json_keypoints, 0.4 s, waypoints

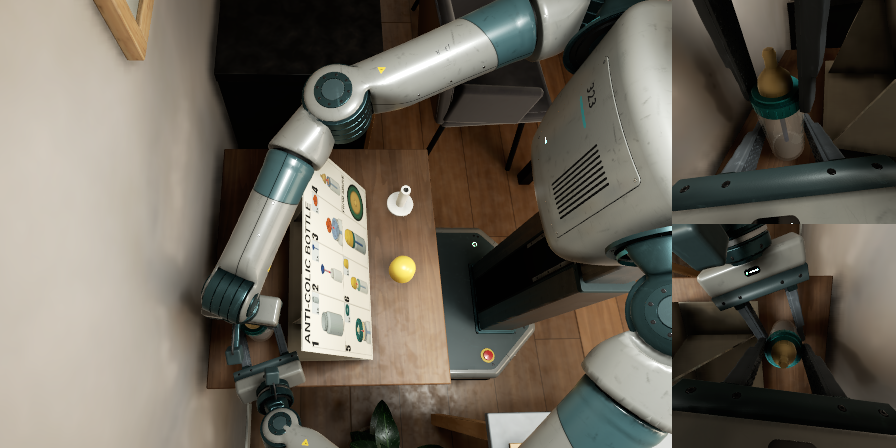R 633 180 126, 0 0 -100, 99 -14 0, 61. L 635 175 56, 28 -82 -50, -95 -32 0, 61. Base. Camera 501 321 1068, -4 -35 -94, -100 1 4
{"right": {"points": [633.3, 180.3, 246.5, 593.2, 185.7, 126.5, 673.4, 174.1, 126.5]}, "left": {"points": [601.4, 273.6, 115.3, 596.5, 162.0, 55.6, 673.2, 188.0, 55.5]}, "base": [0.0, 0.0, 0.000]}

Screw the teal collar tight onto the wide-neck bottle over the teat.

{"right": {"points": [633.5, 181.2, 246.2, 581.4, 189.4, 126.1, 686.1, 172.3, 126.3]}, "left": {"points": [600.3, 272.7, 115.9, 600.8, 162.3, 55.8, 670.7, 188.0, 55.5]}, "base": [-0.1, -0.2, 0.000]}
